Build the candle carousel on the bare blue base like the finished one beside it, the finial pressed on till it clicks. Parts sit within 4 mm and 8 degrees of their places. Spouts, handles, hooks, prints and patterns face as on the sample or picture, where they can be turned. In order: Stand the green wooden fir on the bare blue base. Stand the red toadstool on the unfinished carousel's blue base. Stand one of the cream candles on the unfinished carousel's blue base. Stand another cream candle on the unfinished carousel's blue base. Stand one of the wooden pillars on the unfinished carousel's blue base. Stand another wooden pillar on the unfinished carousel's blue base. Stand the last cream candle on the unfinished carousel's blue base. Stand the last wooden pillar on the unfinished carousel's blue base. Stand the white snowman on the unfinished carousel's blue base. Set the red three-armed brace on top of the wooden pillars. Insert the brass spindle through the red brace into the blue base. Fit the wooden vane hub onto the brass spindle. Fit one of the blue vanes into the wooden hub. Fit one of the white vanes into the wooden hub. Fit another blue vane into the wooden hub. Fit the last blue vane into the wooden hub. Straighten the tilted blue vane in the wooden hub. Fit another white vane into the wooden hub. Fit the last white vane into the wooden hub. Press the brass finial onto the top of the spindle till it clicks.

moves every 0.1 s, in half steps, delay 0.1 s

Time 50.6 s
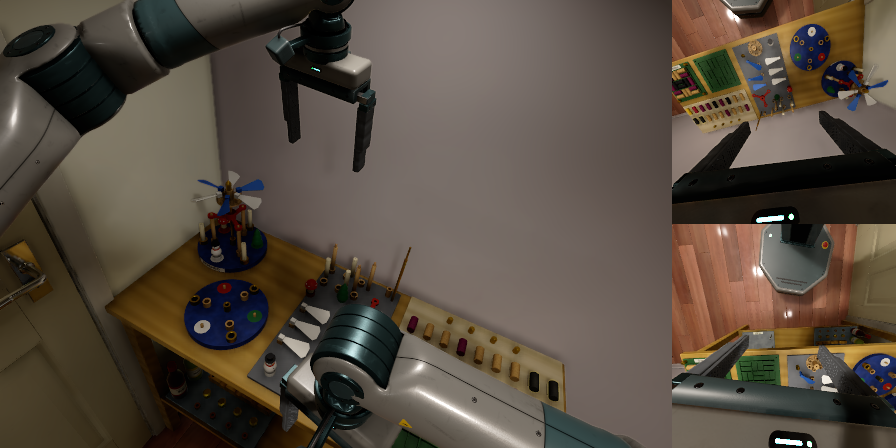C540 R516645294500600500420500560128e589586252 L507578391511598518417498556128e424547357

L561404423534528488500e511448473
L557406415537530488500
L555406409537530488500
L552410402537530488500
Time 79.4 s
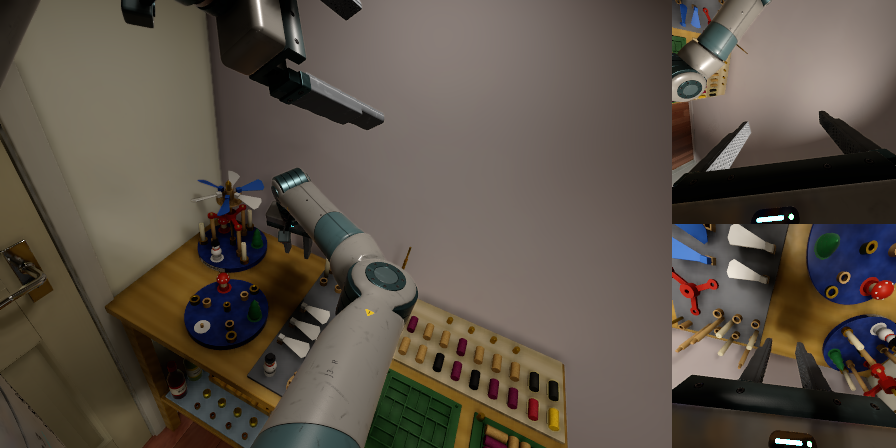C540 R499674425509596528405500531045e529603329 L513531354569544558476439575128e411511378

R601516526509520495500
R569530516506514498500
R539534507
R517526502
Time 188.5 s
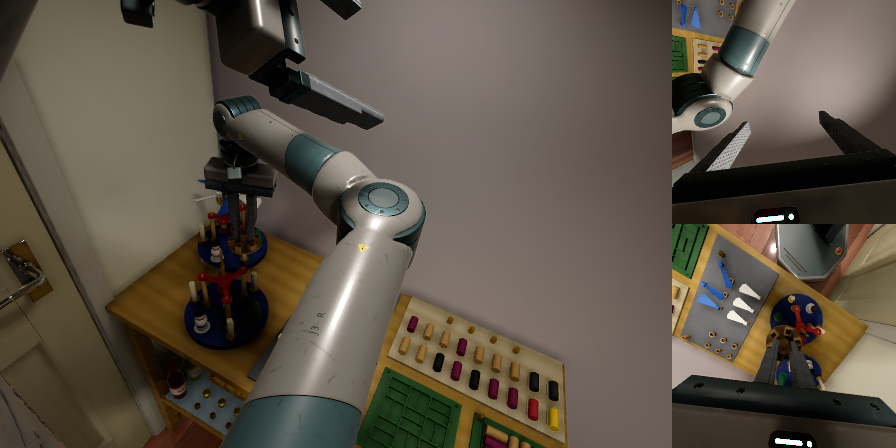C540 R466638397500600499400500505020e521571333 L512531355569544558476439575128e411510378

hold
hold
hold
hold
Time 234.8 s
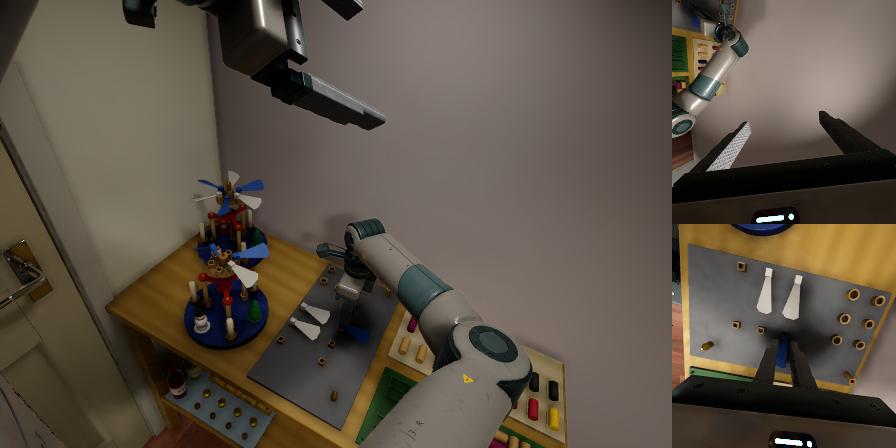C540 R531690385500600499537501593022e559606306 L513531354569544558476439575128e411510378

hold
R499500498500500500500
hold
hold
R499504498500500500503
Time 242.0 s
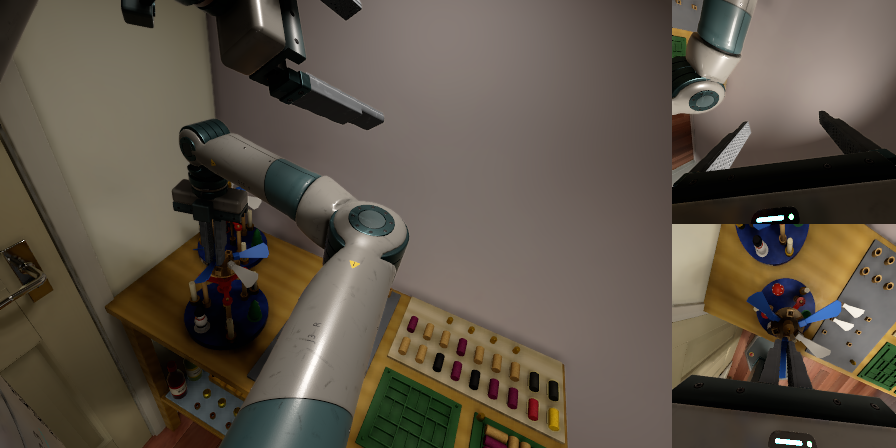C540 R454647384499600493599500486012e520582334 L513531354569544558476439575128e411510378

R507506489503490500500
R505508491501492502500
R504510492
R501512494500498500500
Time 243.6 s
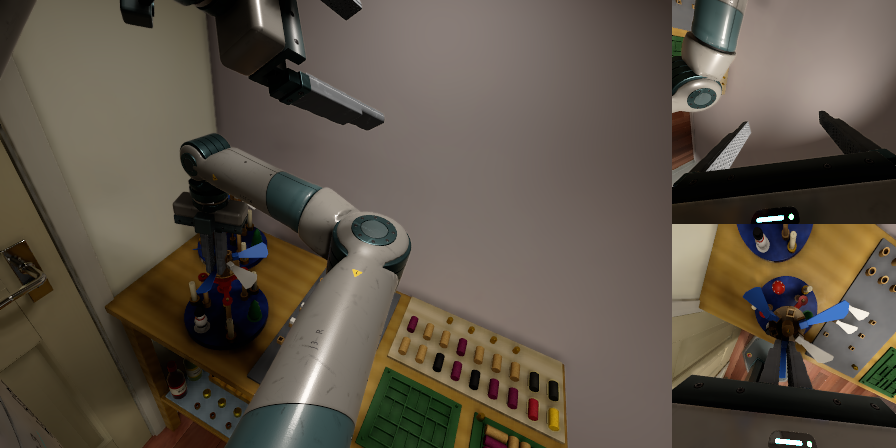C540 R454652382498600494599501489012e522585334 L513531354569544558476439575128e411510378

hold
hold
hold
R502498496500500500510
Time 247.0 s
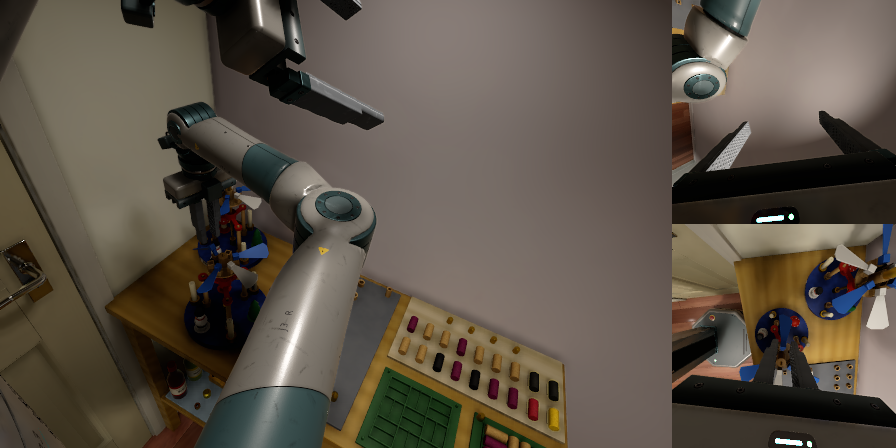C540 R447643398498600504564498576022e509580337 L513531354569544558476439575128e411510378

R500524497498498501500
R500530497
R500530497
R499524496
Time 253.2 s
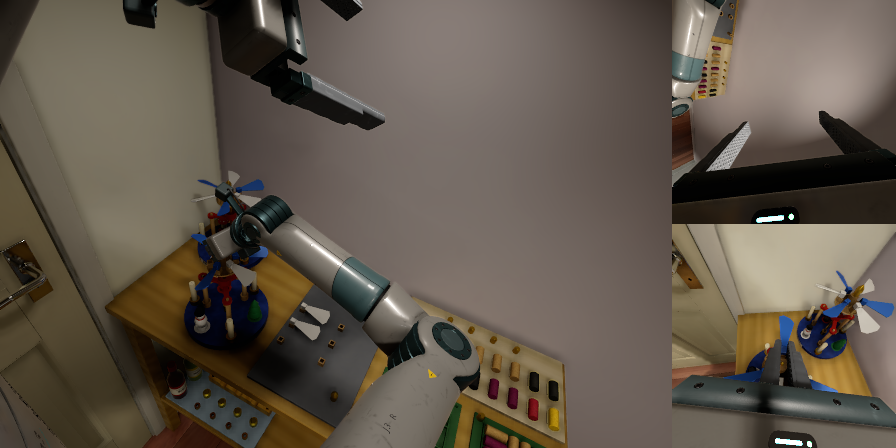C540 R449651397447573544564500576011e549614314 L513531355569544558476439575128e411510378

hold
R502498499
hold
hold
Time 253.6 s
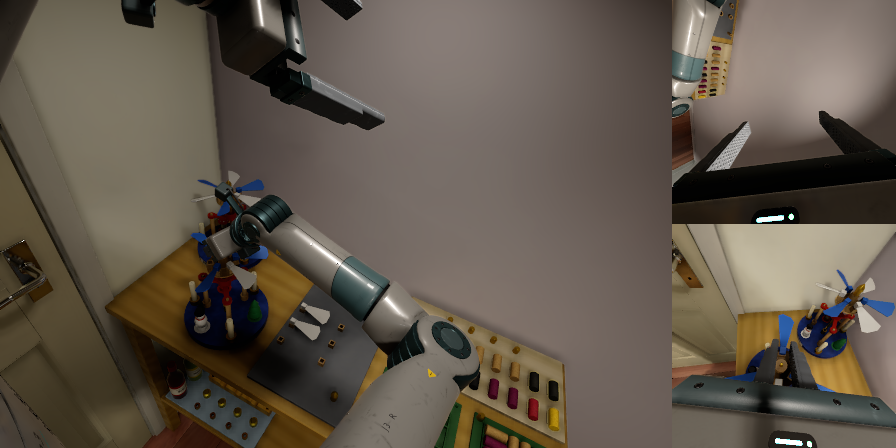C540 R449651397448573544565500576021e548614314 L513531354569544558476439575128e411510378

R500498497
R500496497
R500484497
R500466497500502500500
R503440497496504501500
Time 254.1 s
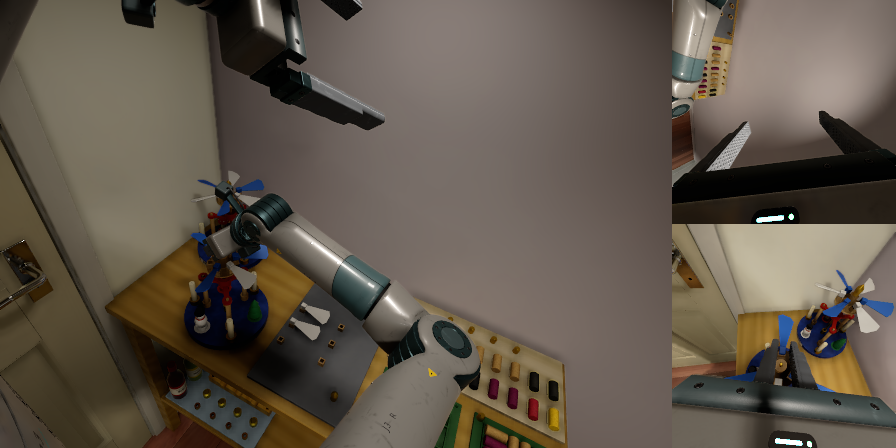C540 R449650397448573544565500576021e549613314 L513531354569544558476439575128e411510378

R512424498490512503500
R533426499476528509500
R553442499462544513500
R571466499451556516500
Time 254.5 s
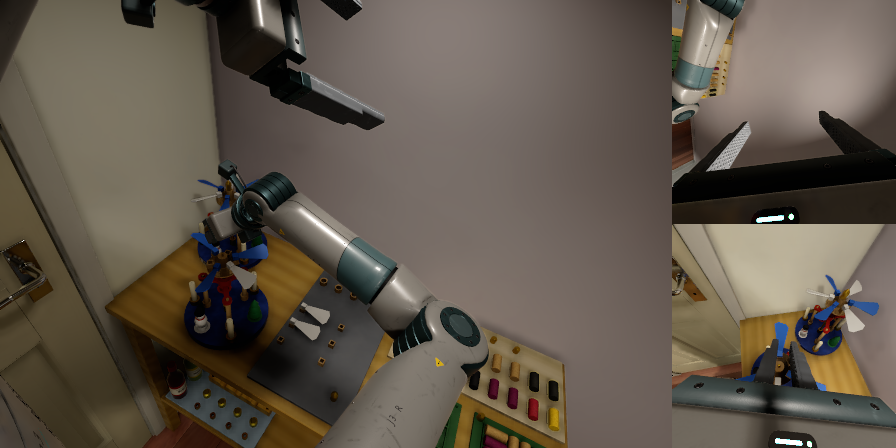C540 R452639397450575543571507570021e549607315 L513531354569544558476439575128e411510378

R581488499449564516500
R586508498447568514500
R587520499447570514500
R585528501449572513500
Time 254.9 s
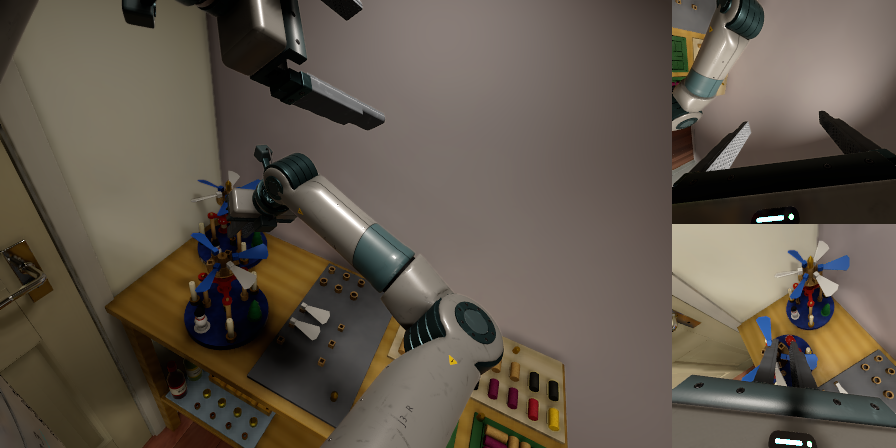C540 R464638397457582537588530537021e552602315 L513531354569544558476439575128e411510378

R584532499452574511500
R584536499453576509500
R583540497454576506500
R580546497457578507500
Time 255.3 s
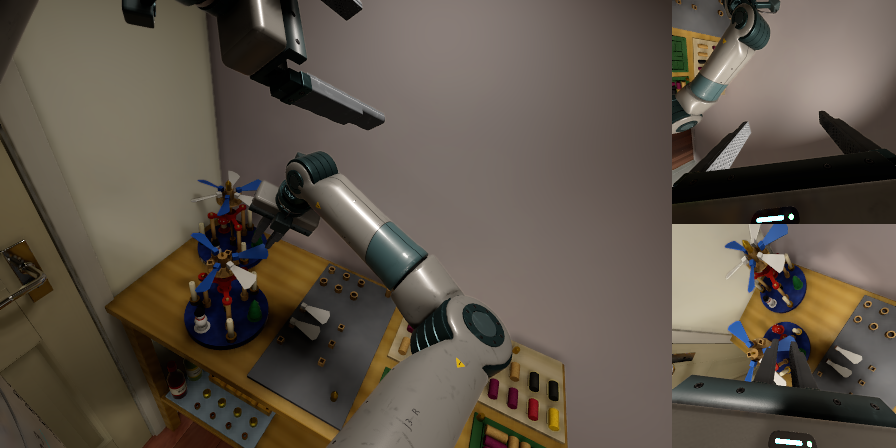C540 R478643398464589529591540491021e554601313 L513531354569544558476439575128e411510378

R576550498460578504500
R570556498461580503500
R566562498462580500500
R559566496463582499500
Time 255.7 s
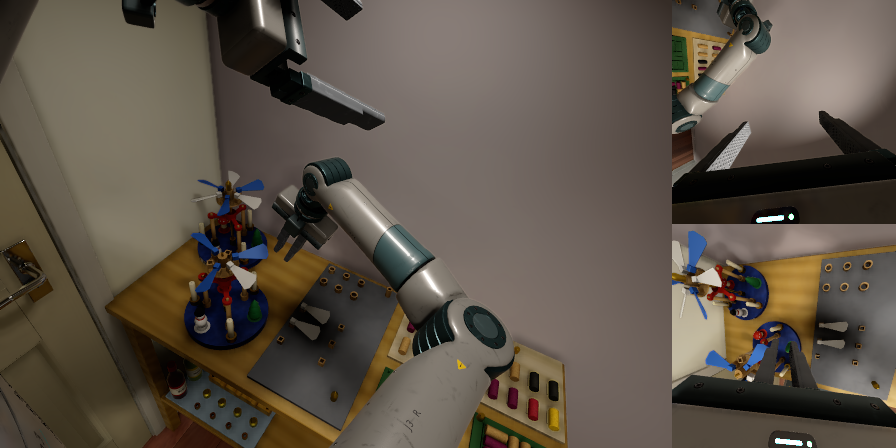C540 R490651398472594522576535446021e554601313 L513531354569544558476439575128e411510378

R553572496466582496500
R546574496468584495500
R543578496471584493500
R536580497474586493500
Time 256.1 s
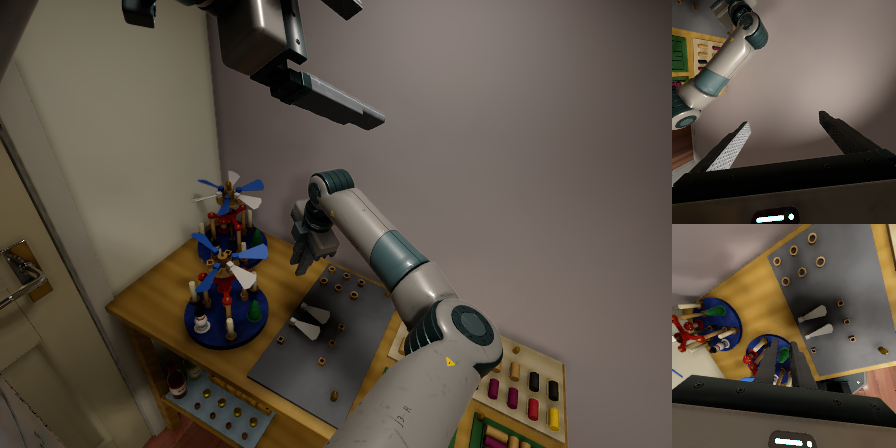C540 R498663398482597514544521413021e552603314 L513531354569544558476439575128e411510378

R530582496475586492500
R526584494477586490500
R521584494480584488500
R515586493482580487500
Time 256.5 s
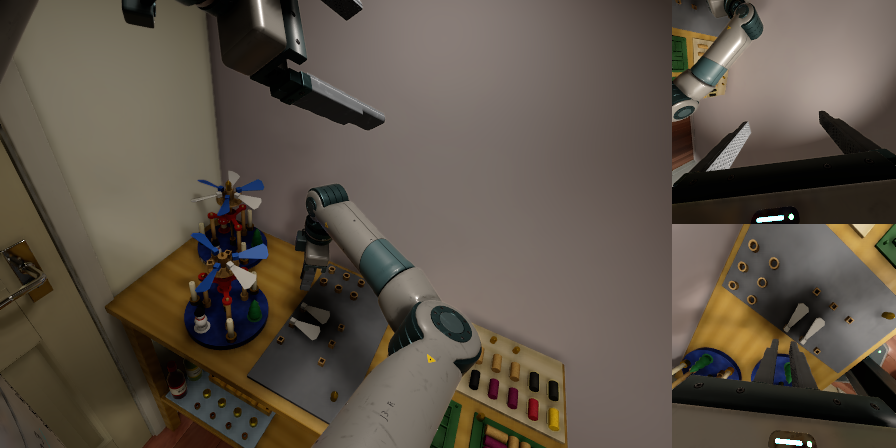C540 R503676397490599506500506400021e548608316 L513531354569544558476439575128e411510378

R513584494486570486500
R507574497491550489500
R505560496
hold
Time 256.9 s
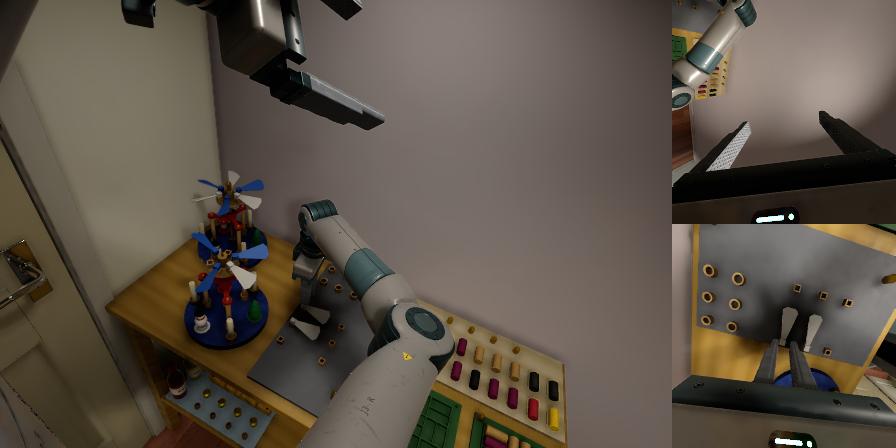C540 R505689397498600500465500406021e541614319 L513531354569544558476439575128e411510378

R502518496499504498500
hold
hold
hold
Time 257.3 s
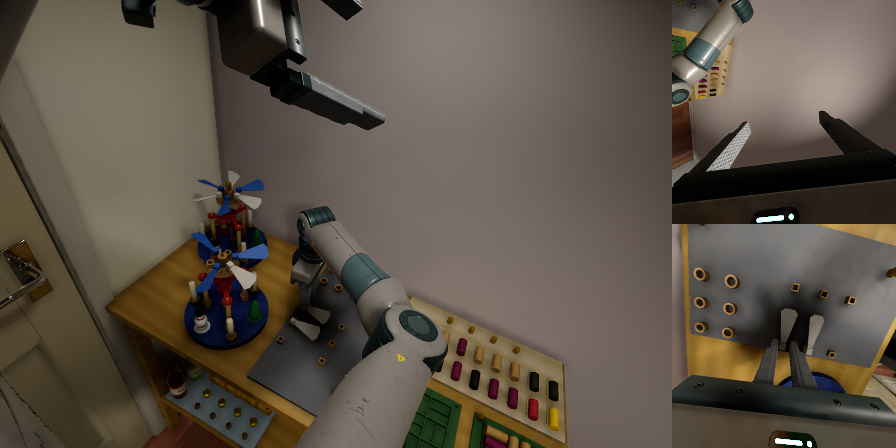C540 R505693397499600500462499407021e540616319 L513531354569544558476439575128e411510378

R499498498500500500503
R499504498
R499512498
R499520498502500499500
R499524498
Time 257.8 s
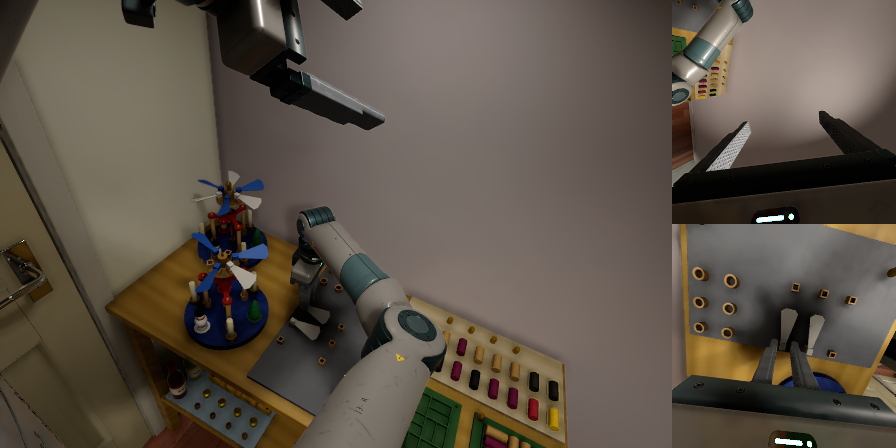C540 R505694397499600500462499407024e539617319 L513531354569544558476439575128e411510378

R499522498
R499518498
R499512498
hold
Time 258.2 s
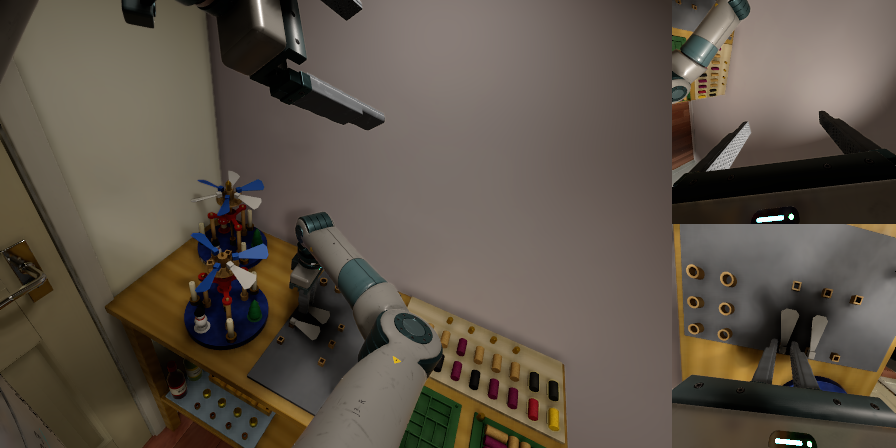C540 R505697397500600500462500407024e538619319 L513531354569544558476439575128e411510378

hold
hold
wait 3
R500496497500500500476
hold
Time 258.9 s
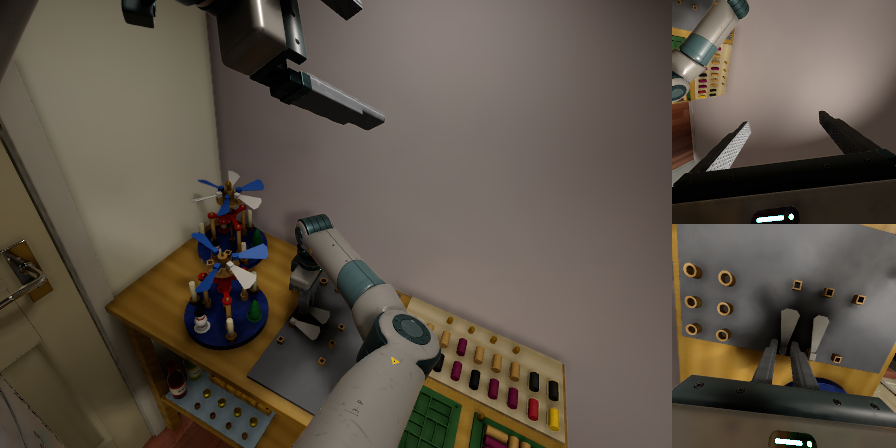C540 R505698397500600500462500407024e538619319 L513531354569544558476439575128e411510378

hold
R502498496
hold
hold
R502492496
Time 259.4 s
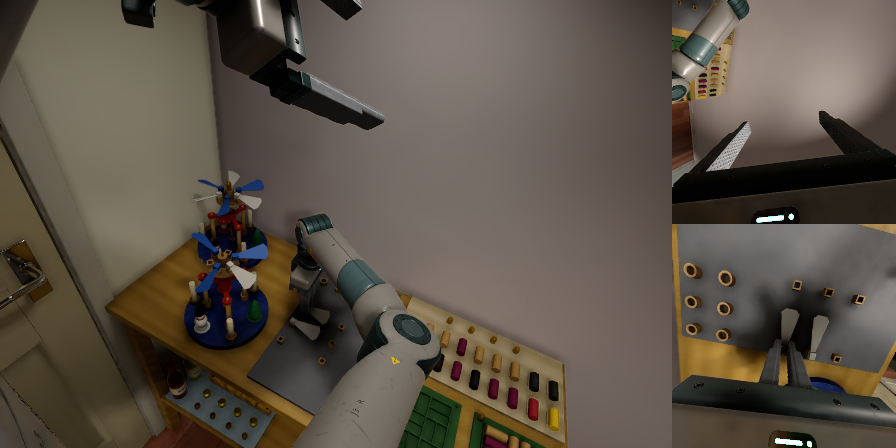C540 R505698397500600500462500407012e538619319 L513531354569544558476439575128e411510378

R500482497
R500472497
R500464497
R500458497500498500500
R499450498500496500500
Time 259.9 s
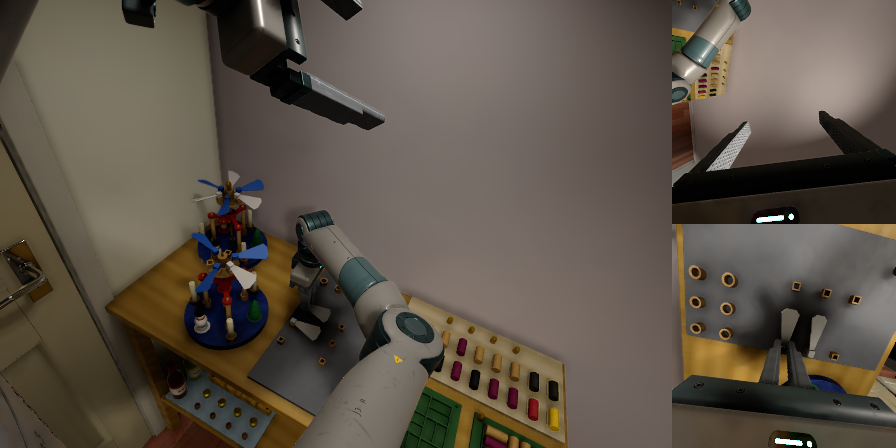C540 R505695397500600500462500407012e539617319 L513531354569544558476439575128e411510378

R499436498500484500500
R496418498499466498500
R495404497499450498500
R490396498499438498500
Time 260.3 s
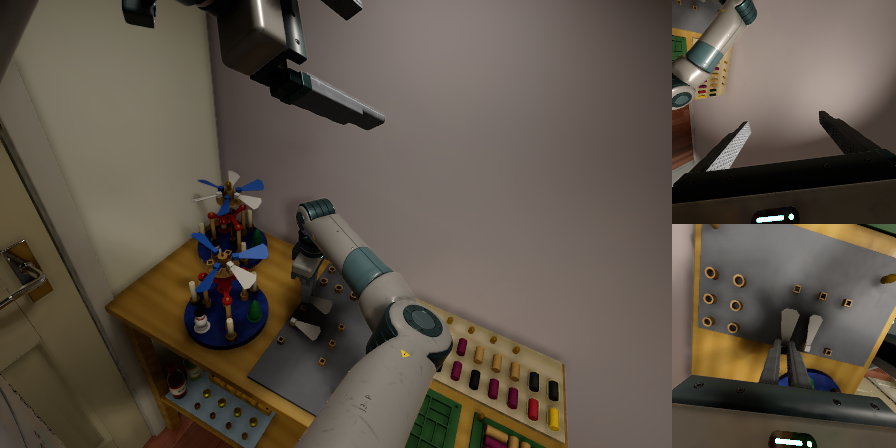C540 R505686397500600500469500405012e541612320 L513531354569544558476439575128e411510378

R487394497499434498500
R483394498500430497500
R476396499500430497500
R470398498500430497500
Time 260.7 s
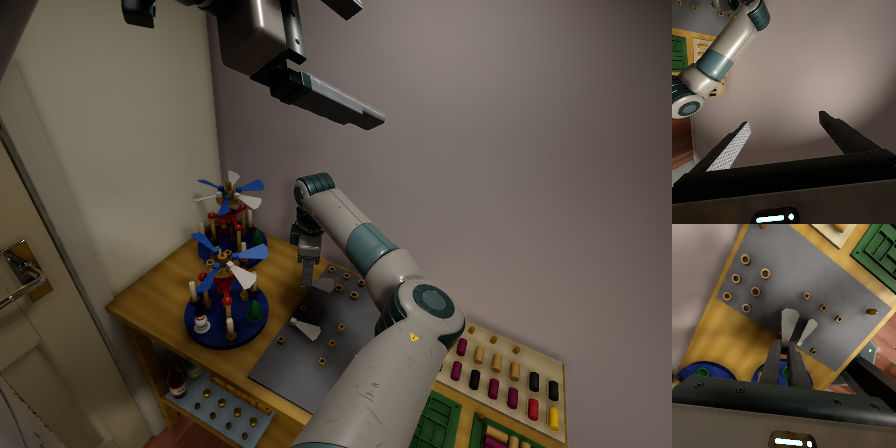C540 R504670397501600500503500400012e542602322 L513531354569544558476439575128e411510378

R462402500500430497500
R453406502500432497500
R442414501502432499500
R432424501502432499500
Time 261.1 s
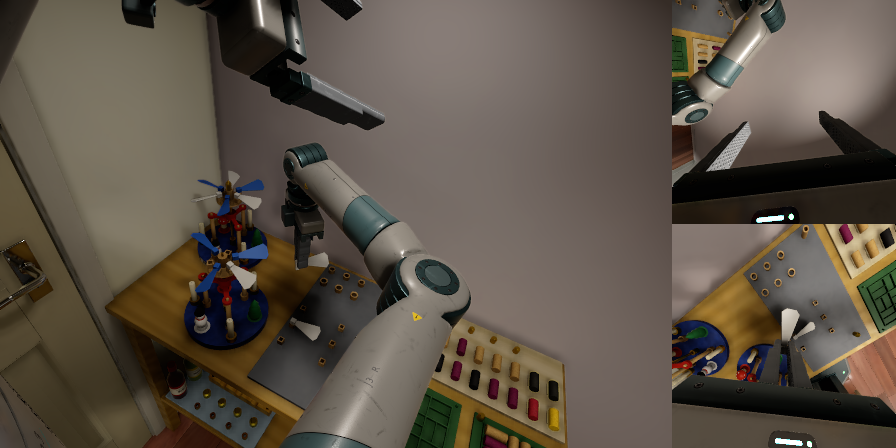C540 R498655398503600501540500408012e540592324 L513531354569544558476439575128e411510378

R422438502502432499500
R413452503502432499500
R404466503502432499500
R400474504502432499500
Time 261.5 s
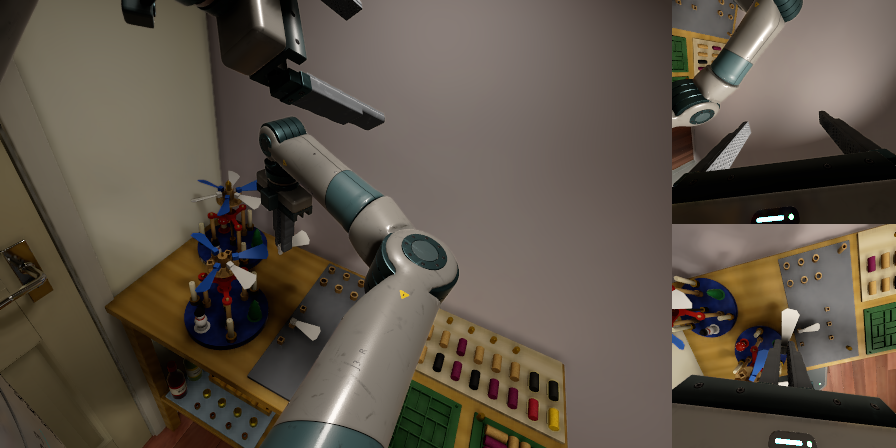C540 R487644398503600503571500429012e534586328 L513531354569544558476439575128e411510378

R397482503502432499500
R396486504503432500500
R399494502503434500500
R406508501503442500500
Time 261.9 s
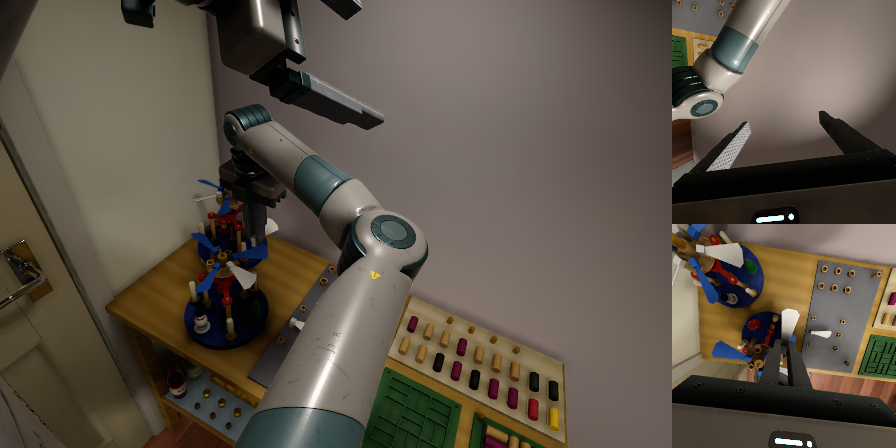C540 R471641399502600504592500460012e524583332 L513531354569544558476439575128e411510378

R426522501503456500500
R450534499503474500500
R476532499
hold
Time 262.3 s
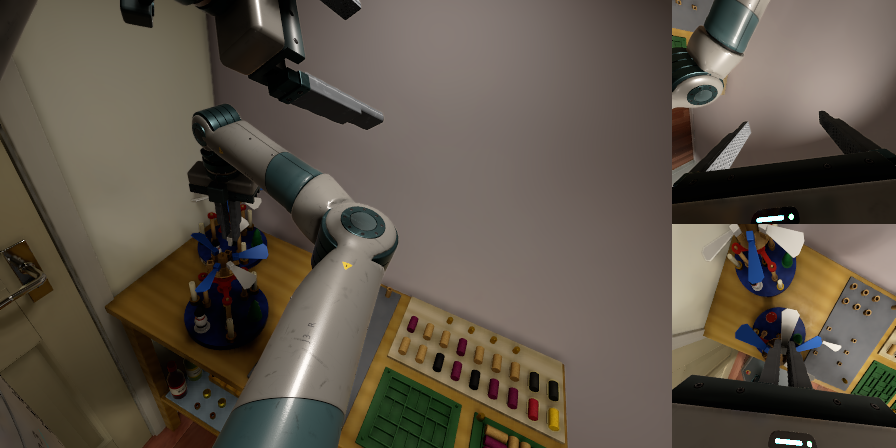C540 R458644400501600506599500486012e516584335 L512531354569544558476439575128e411510378

R497508497500498500500
hold
hold
hold
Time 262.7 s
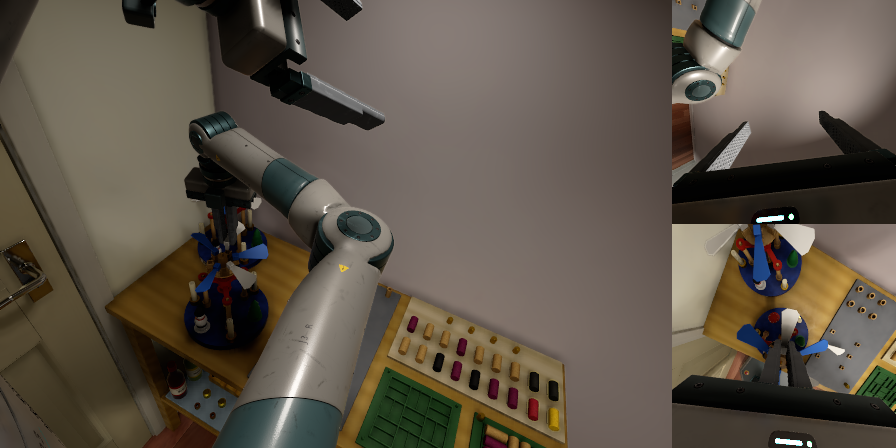C540 R457647400501600506599500488012e516586336 L513531354569544558476439575128e411510378

hold
hold
hold
R501502494503500497500
R501506492505500496500
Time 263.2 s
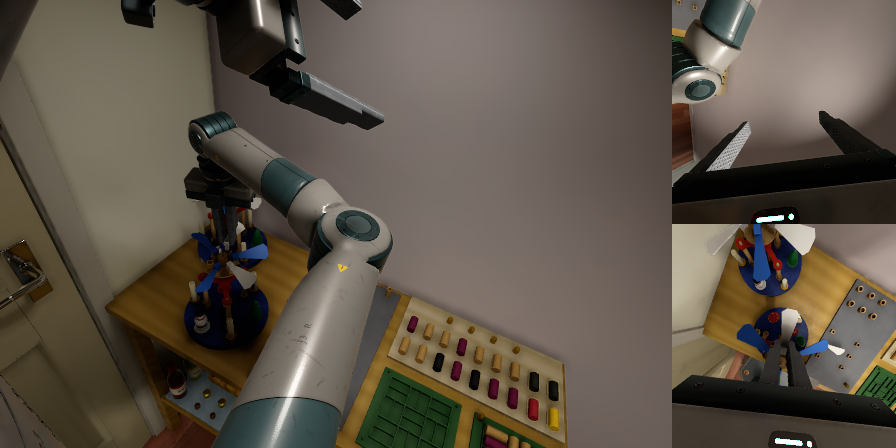C540 R457647400501600506599500488012e516586336 L513531354569544558476439575128e411510378

R501508492
R501510494
R500512497502500499500
R500514497
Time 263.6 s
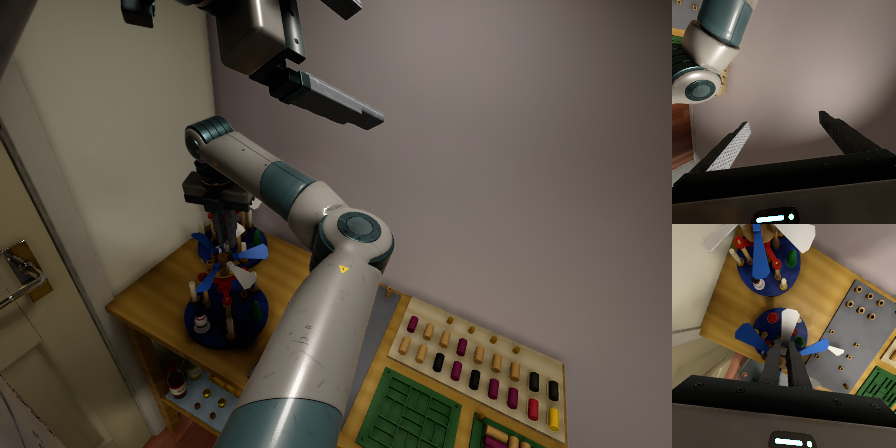C540 R457648400503600508599498488012e516586335 L513531354569544558476439575128e411510378

R499514498
R499512498
R499514498
R500516497
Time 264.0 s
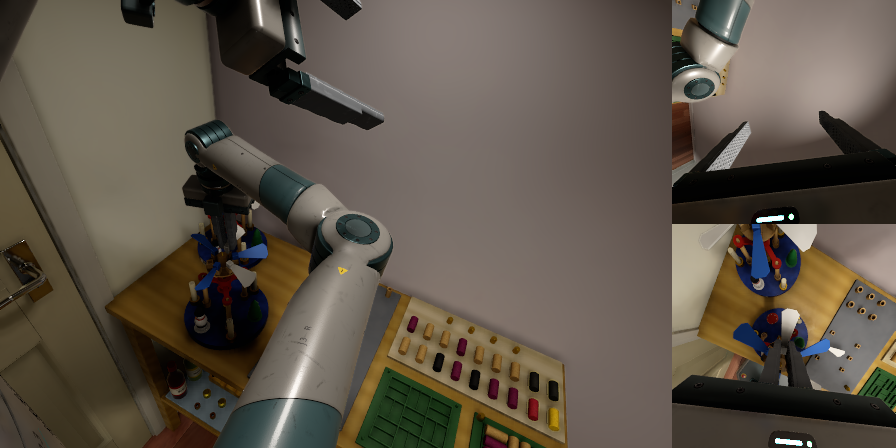C540 R457650400503600508599498488012e516587335 L513531354569544558476439575128e411510378

R500518497
R500518497
R502518496
R502518496
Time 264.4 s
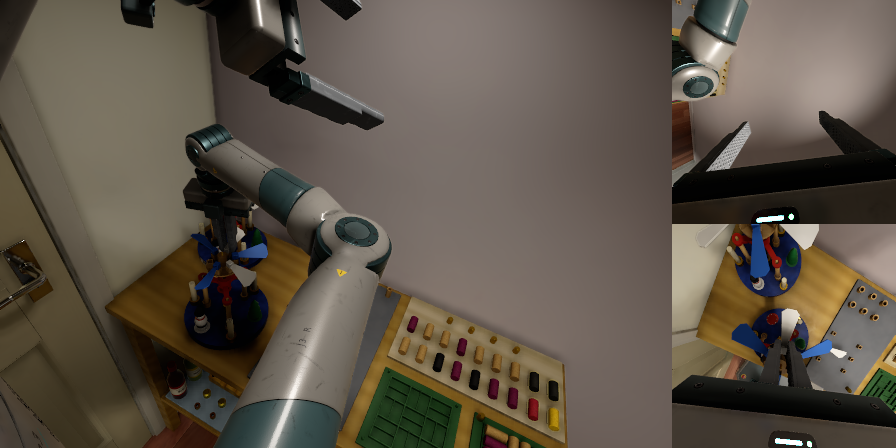C540 R457652400503600508599498488012e516588335 L513531354569544558476439575128e411510378

hold
R500498497
hold
hold
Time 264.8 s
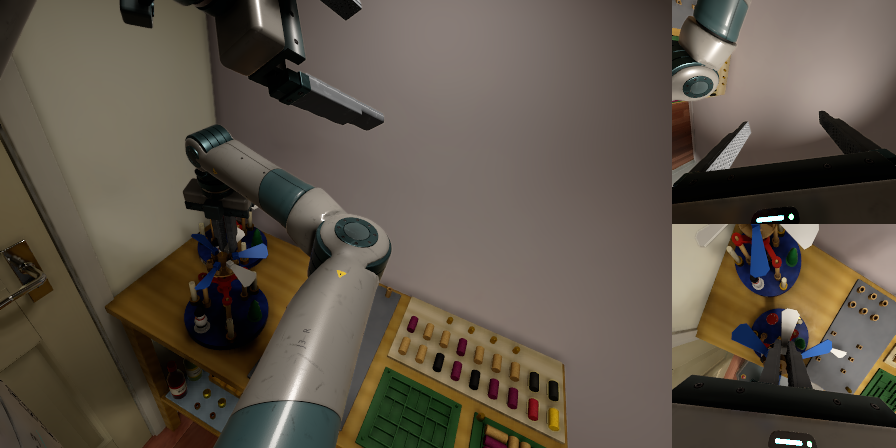C540 R457652400503600508599498488012e516589335 L513531354569544558476439575128e411510378

hold
hold
hold
hold
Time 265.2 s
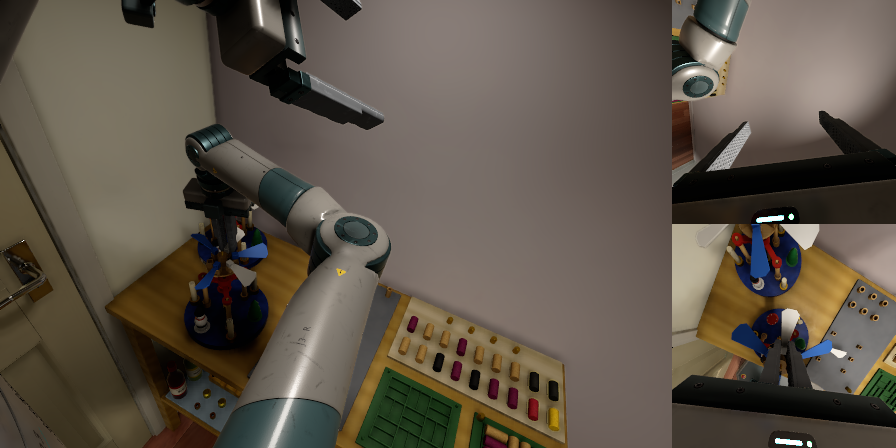C540 R457652400503600508599498488012e516588336 L513531355569544558476439575128e411510378

hold
R502498496500500500510
R500498497
hold
R500496497
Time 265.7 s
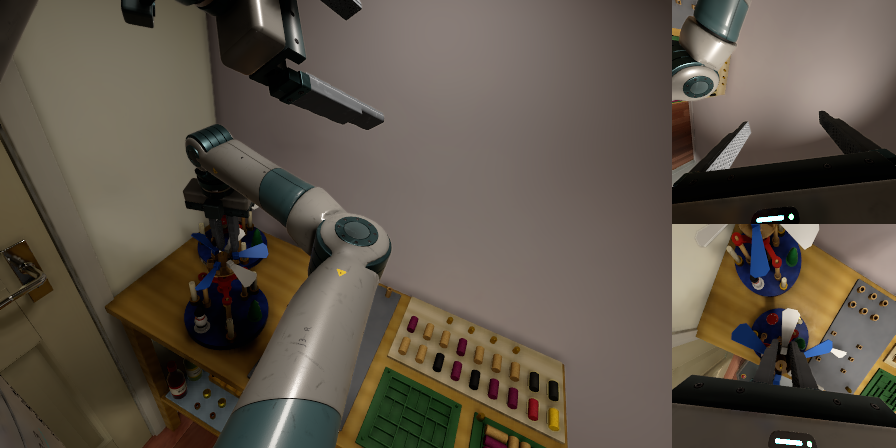C540 R457652400503600508599498488022e516589335 L513531355569544558476439575128e411510378

R500484497
R503470497
R506452495500502500500
R514442492500506500500
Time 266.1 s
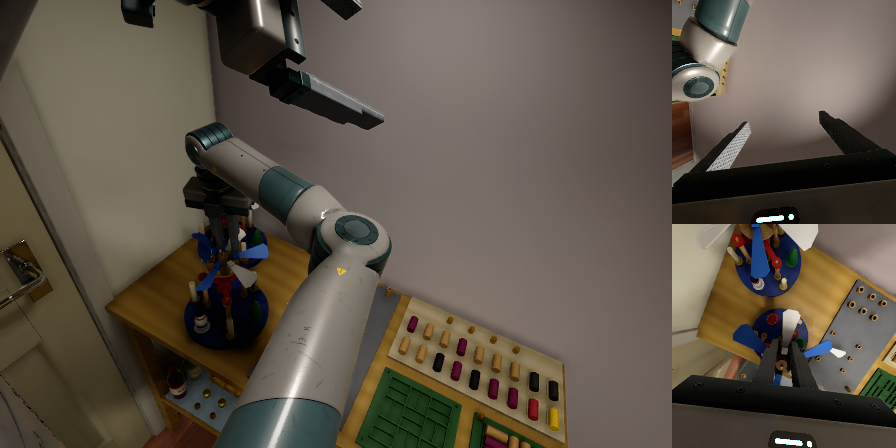C540 R457651400503600508599498488022e516588336 L513531354569544558476439575128e411510378

R533450484498520501500
R555468479498536501500
R573494472498550501500
R582510467498560501500
